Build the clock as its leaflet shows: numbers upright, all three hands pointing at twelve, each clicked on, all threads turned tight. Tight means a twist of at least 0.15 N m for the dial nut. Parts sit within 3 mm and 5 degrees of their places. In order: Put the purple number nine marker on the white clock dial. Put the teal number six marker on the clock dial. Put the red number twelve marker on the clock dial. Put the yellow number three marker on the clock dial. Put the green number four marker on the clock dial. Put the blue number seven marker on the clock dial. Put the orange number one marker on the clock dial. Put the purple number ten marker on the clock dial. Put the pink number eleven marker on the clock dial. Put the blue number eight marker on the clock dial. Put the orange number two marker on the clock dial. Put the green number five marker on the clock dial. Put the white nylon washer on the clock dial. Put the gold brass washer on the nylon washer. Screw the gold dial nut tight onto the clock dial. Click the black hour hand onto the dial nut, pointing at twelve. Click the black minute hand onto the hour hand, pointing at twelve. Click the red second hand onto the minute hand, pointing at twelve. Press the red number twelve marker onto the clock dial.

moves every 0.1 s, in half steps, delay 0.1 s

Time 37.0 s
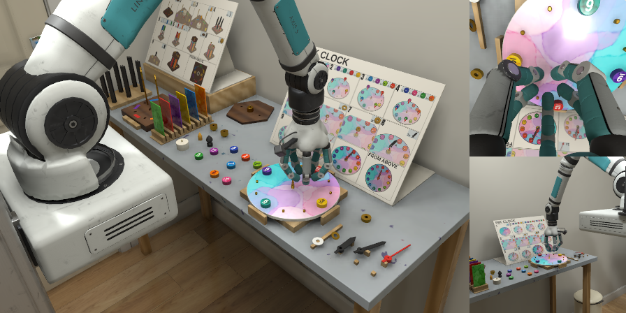C534 R528660470501600500508500600028t500478646i521493646m513518646r487518646l479493646e485513432

R437498584
R439498584
R440500582
R440506580
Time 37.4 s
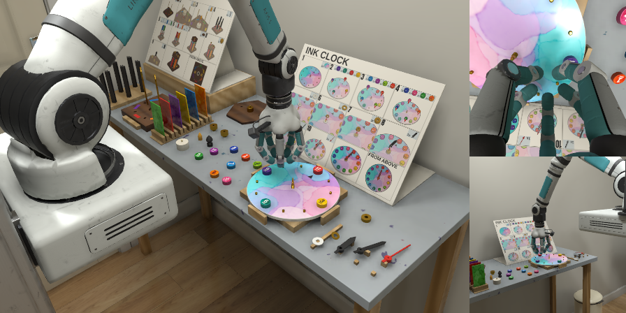C534 R514660489501600500508500600030t500477646i522493646m513519646r486519647l478493646e477516441

R447518574
R456530559
R473538538
R487538516
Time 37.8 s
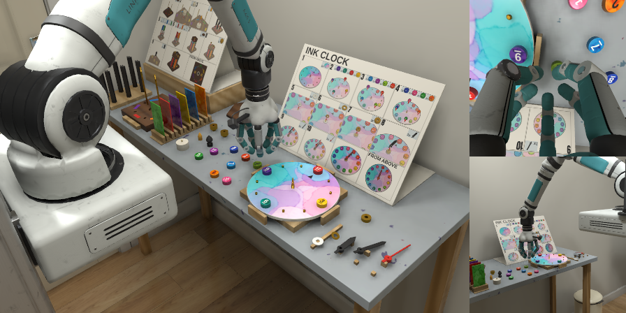C534 R504665504500600499508500600030t500477646i522493646m513519646r486519647l478493646e473523450

R497522504
R498506498
hold
hold
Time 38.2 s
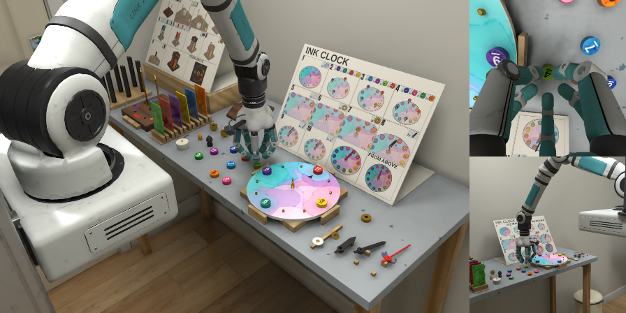C534 R503670505500600500508500600030t500477646i522493646m513519646r486519647l478493646e473526451

R500512498
R500524498
R500530498
R500524498
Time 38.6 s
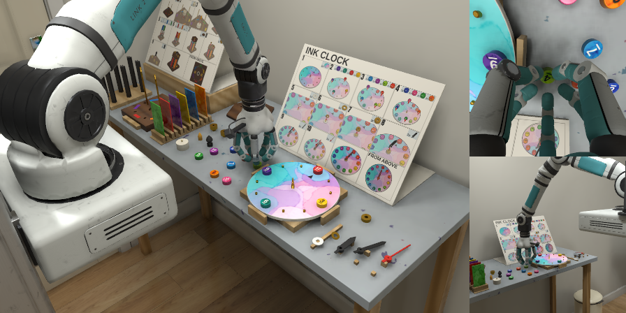C534 R503673506500600500508500600030t500477646i522493646m513519646r486519647l478493646e474529452

R499520496
R498512498
hold
R500500498
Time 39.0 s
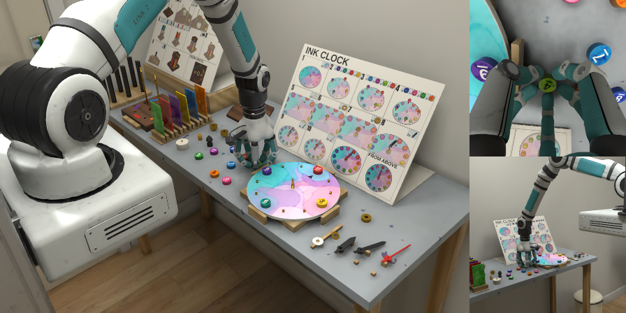C534 R503678506500600500508500600030t500477646i522493646m513519646r486519647l478493646e474532453

Rt500501500i499500500m499499500r501498499l501500500
Rt500505500i496501500m497496500r503495499l504501500
Rt500508500i492502500m495493500r503496500l507502500
Rt500505500i496501500m497496500r503497500l509503500
Rt500499500i495502500r500501500l504501500
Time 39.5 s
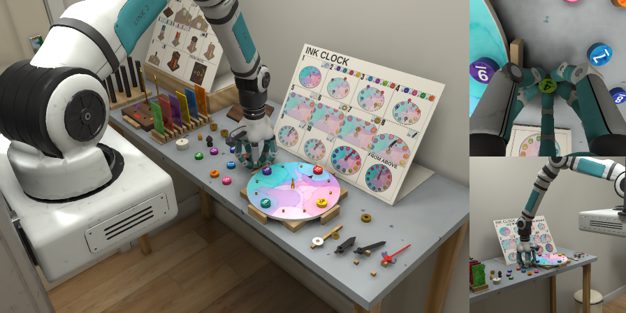C534 R503677506500600500508500600022t500481647i518494647m511515647r488516647l482494647e474532453

Rt500506497i493503496m495493496r505493496l507502496
Rt500516491i479507487m487482486r513482487l519506487
Rt500524484i469510475m480473475r519473476l531510475
Rt500525483i467510473m479471473r520472474l532511473
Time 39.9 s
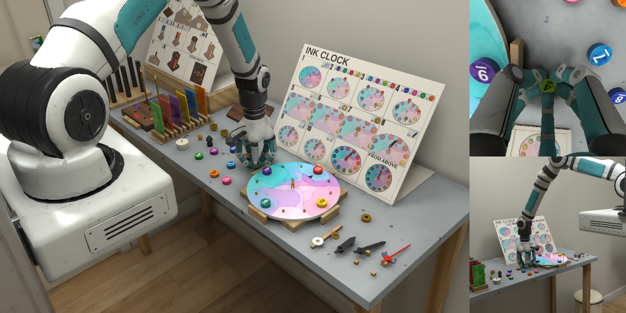C534 R503678506500600500508500600019t500483646i516495646m510514646r490514646l484495646e474532453

Ri468510474m480472474r520473475l532511475
Rt500523484
Rl531510475
hold
R500494498
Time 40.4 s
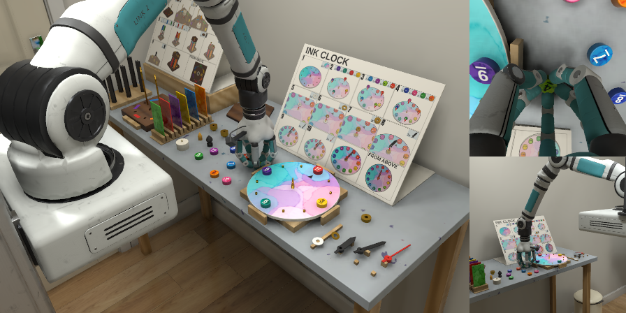C534 R503678506500600500508500600018t500484645i516495646m510514646r490514646l484495645e474532453

R500478498
R501458494
R505434483500496500500
R512422468500494500500
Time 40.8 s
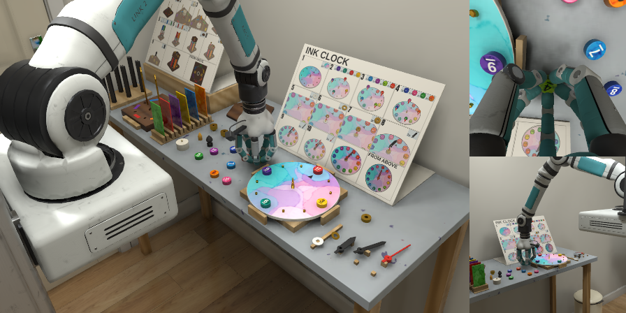C534 R503670504500600500507500600018t500484645i516495646m510514646r490514646l484495645e473525450

R526432440500490500500
R537454413500488502500
R544478398500488502500i469509476r520473475l530511476
R546492395500488500500
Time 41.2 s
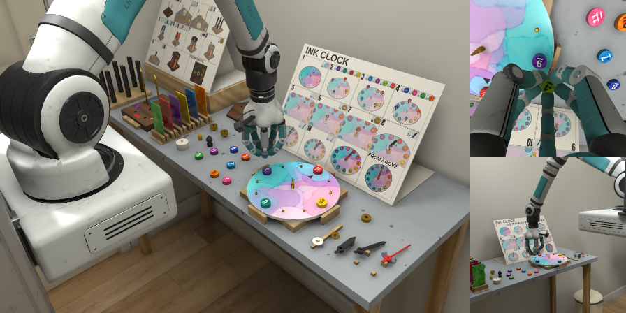C534 R511659488500600501499499600018t500484645i516495646m510514646r490514646l484495645e476513439

R544498394498488500500
R544498394498488500500
R546500395500488500500
R544504396500488500500
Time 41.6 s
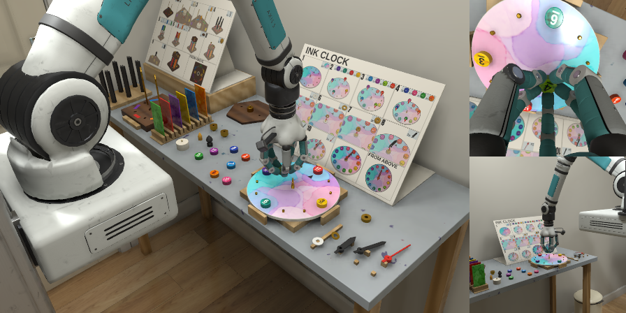C534 R521659465499600501490499599018t500484645i516495646m510514646r490514646l484495645e484509429

R540516406498488500500
R533528423498488498500
R520540449498490498500
R509540475500494500500
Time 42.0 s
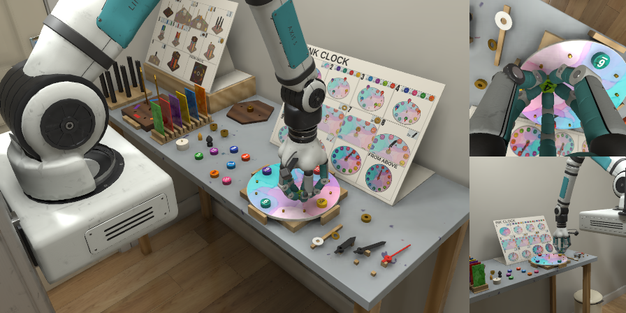C534 R528665449500600500481500598018t500484645i516495646m510514646r490514646l484495645e491511422

R502526490500496500500
hold
Rr521472474
hold
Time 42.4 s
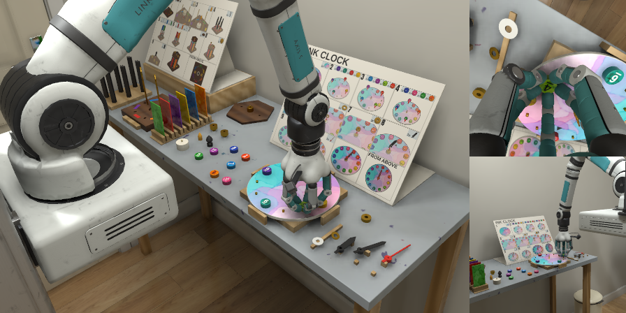C534 R528669448500600500479500598018t500484645i516495646m510514646r490514646l484495645e493514423

hold
R500502498500502500500
R500506498
R500510498
R500512498
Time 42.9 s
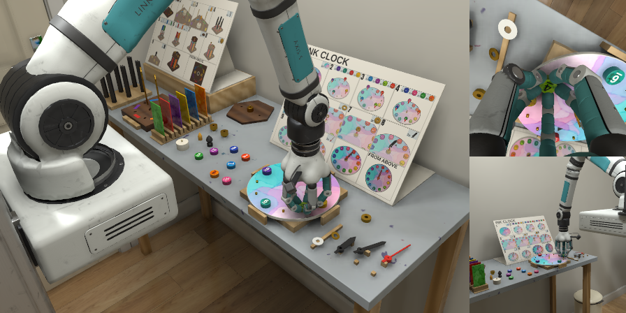C534 R528670448500600500480500598018t500484645i516495646m510514646r490514646l484495645e494515423

R500512498
R500512498
R500516498
R500520498
